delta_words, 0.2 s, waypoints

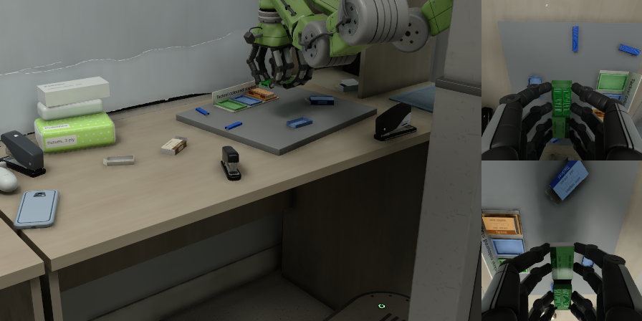R 137 515 1762, -5 100 -6, 74 -1 -67, 32, tips 18 -23 146, 18 25 146, -18 24 146, -18 -23 146. L 77 498 1697, 1 100 1, -73 0 69, 28, tips 18 22 146, 18 -23 146, -18 -22 146, -18 22 146. Base. Camera 625, 0 39 92, 100 -1 0

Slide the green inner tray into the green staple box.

R right 0 close 15t500507498i500488497m500487496r500512496 L right 1 down 4 away 1 tipaway 0 close 15t500493498i500511497m500511497r500489497 B500500500
